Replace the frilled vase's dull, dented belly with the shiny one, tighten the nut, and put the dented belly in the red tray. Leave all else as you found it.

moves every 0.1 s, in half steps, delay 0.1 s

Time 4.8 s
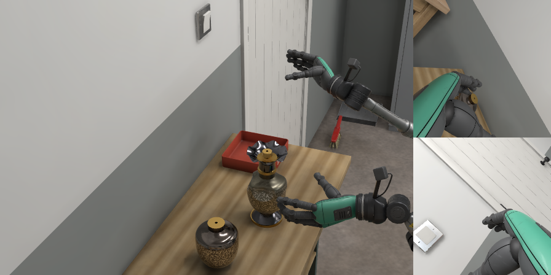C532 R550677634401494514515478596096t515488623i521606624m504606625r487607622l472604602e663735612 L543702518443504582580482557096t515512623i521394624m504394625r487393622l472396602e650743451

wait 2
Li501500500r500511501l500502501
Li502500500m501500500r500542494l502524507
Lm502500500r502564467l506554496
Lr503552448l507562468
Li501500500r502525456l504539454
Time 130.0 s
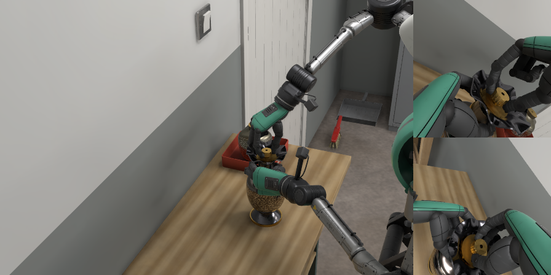C532 R529715578500600500403500476019t515529624i524563625m506562626r490543556l478542551e615637633 L529726577507531595600502492039t515481624i524429625m508426625r490457556l478458551e588722453

R499498498500604500500t503514496m500491497
R499498498500610497500e429506453
R499500498500612497500
R499500498500612497500e424506437
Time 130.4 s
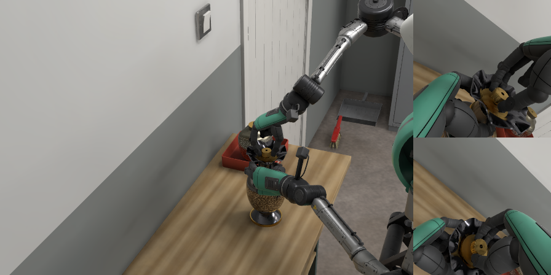C532 R529715578500600499409500542019t515529624i524563625m506562626r490543556l478542550e606640628 L529726577507531595600502492039t515481624i524428625m508426625r490457556l478458551e588722453

R499500498500612497500e424504427
R499500498502612496500 Le503498500
R502500499502612496500 Lt500471492i499513497m498515495
R500498497500610497500
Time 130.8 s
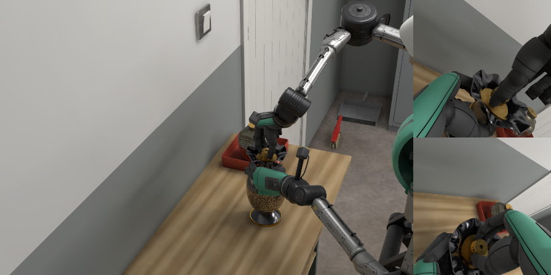C532 R529715578499600499466500594019t515528624i524563625m506562625r490543556l478542550e591641615 L529726577507531595600502492039t516481624i524428625m508426625r490457556l478458551e588723453

R502502499499610496500e460528442
R502502499499610496500e466506440
R500502497499604496500e472488441
R500502497499582496500e478482449
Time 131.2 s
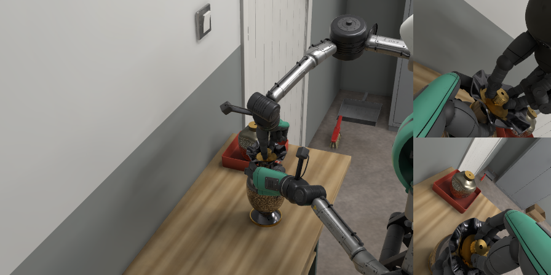C532 R529715578499600500541500591019t515528624i524563625m506562626r490543556l478542550e583645603 L529726577507531595600502492039t516481624i524428625m507426625r490457556l478458551e588723453

R502502496498560497500e483450443
R500502497499540498500e490442445
R499500498500522500500
Rt501511497i499496499m500495498
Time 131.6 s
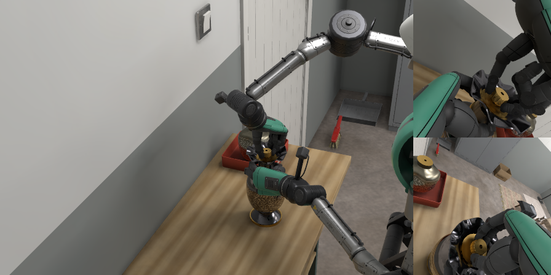C532 R529715578500600501578500563019t516528624i524563625m506561626r490543556l478542550e580637592 L529726577507531595600502492039t516481624i524428625m507426625r490457556l478458551e588723453

hold
Rt501512497i499495499m499494497
R500502500499498498500t500507498i499497499m500496498
R500502500499492498500t500501500i500499500m500499500
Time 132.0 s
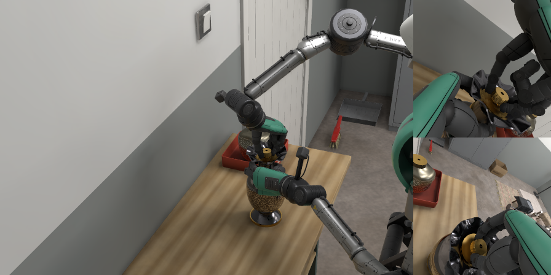C532 R529715578500600501580500560020t516528624i524564625m506562626r490543556l478542550e579636591 L529726577507531595600502492039t516481624i524428625m507426625r490457556l478458551e588722453

R500500500500486500500t500499500i500501500m500501500
R500500500498482501500t500499500i500502500m500502500e503498510
R498498501498466501500t500498500i500502500m500502500
R498492501500434500500t500497500i500503500m500503500
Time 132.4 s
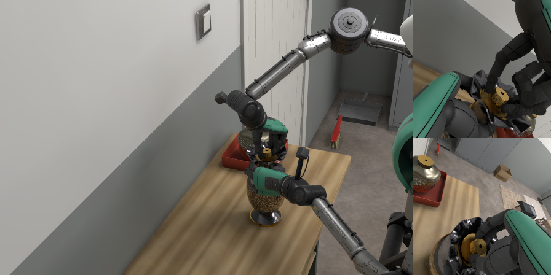C532 R529715578500600500574500567023t517527625i524565625m506563626r490543556l478542550e580635592 L529726577507531595600502492039t516481624i524428625m507426625r490457556l478458551e588723454

R498488501501406502500t499494500i500507500m500510500r500499502l500499501
R501490502500388503500t499496500i500505500r500498506l501498505e533474558
R501492502500380503500m500506500r500498504l500498504e542502588
R498494501500378503500t499500500m500501500r500497504l501498506e549506591
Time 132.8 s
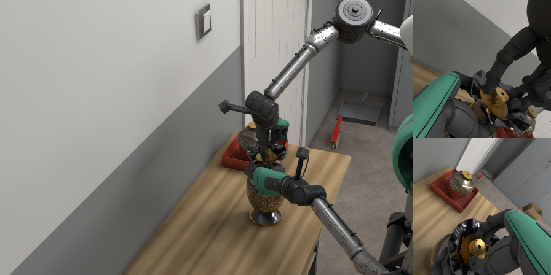C532 R529713578500600500524500597035t516522625i524571625m506572626r490542558l478541552e584630598 L529726577507531595600502492039t516481624i524428625m507426625r490457556l478458551e588723454

R497498502500378503500m500499500r500498504
R498498501501378502500l501499504e565478572
R498498501501378502500
R498500501500378503500r500500502e578490569
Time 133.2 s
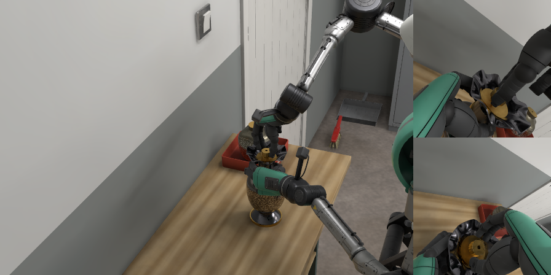C532 R528712578500600500441500581035t515522625i524571625m506572626r490539563l479539558e595629615 L529726577507531595600502492039t516481624i524428625m507426625r490457556l478458551e588722453

R500500503500384503500
R500500503500394503500r500501501e565502549
R500500503498404501500r500501501
R498500504498416501500
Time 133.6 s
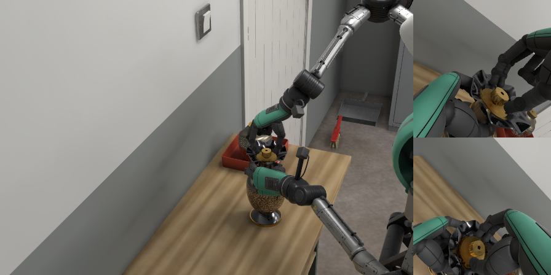C532 R529713577500600501401500512035t515522625i524571625m506572626r490539565l479539559e610628627 L529726577507531595600502492039t516481624i524428625m507426625r490457556l478458551e588723453

R496500505498428501500
R495500504498434501500e511524515
R495498504498436501500e511558525
R497500502498432501500
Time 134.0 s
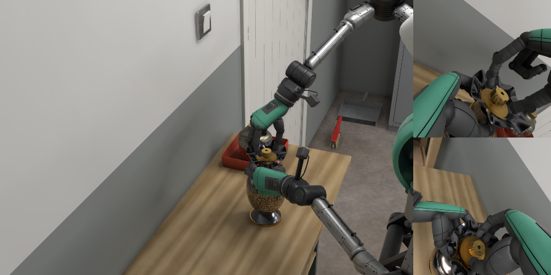C532 R529713577500600500409500459035t515522625i524571625m506572626r490540566l479539559e614630631 L529726577507531595600502492039t516481624i524428625m507426625r490457556l478458551e588723453

R499500506500428500500
R500502503501424502500
R500500500501412502500
R499502498500398500500e443546470
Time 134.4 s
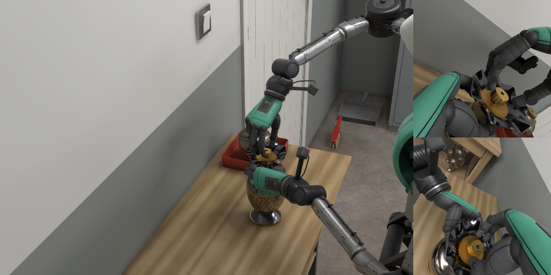C532 R529712578500600500439500421035t515522625i524571625m506572626r490540566l479539559e614644634 L529726577507531595600502492039t516481624i524428625m507426625r490457556l478458551e588723453

R497502500498386501500
R499502498498378501500e414526434
R499502498500376503500
R499500498501376502500e412506406
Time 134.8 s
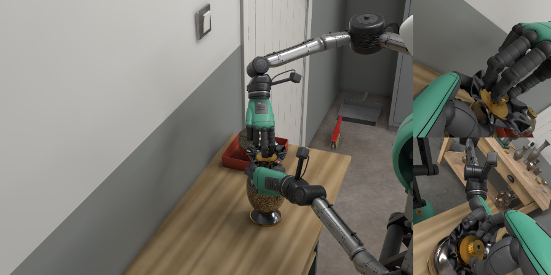C532 R529713578500600500512500401035t515522625i524571625m506572626r490540566l479539559e600653625 L529726577507531595600502492039t516481624i524428625m507426625r490457556l478458551e588723453

R499504498501376502500
R500504500504376502500e434494402
R500506500504388502500
R498504501504408502500
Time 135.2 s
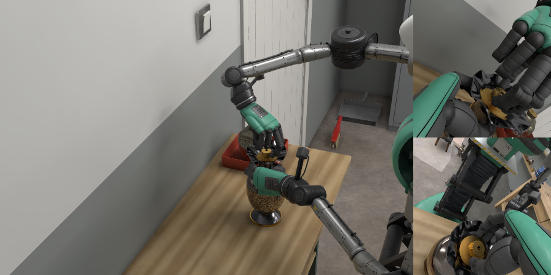C532 R529713577500600498583499445035t515522625i524571625m506572626r490540566l479539559e585654607 L529726577507531595600502492039t516481624i524428625m507426625r490457556l478458551e588723454

R500506503503440500500
R500502503503472500500
R500500503503492500500
R498500501
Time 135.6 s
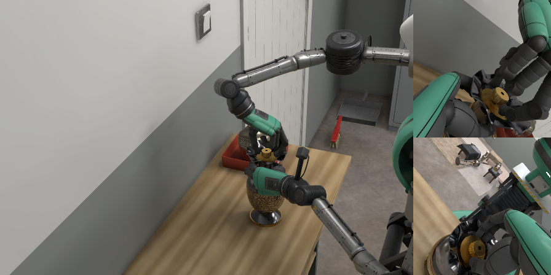C532 R529714578500600499599500488035t515522625i524571625m506572626r490540566l479539559e581653599 L529726577507531595600502492039t516481624i524428625m507426625r490457556l478458551e588723454

Rt500501500m500499500
R498504501t500507500i500494500m500493500
R498508501t500512500i500489500m500488500
R498508501t500511500i500489500m500489500
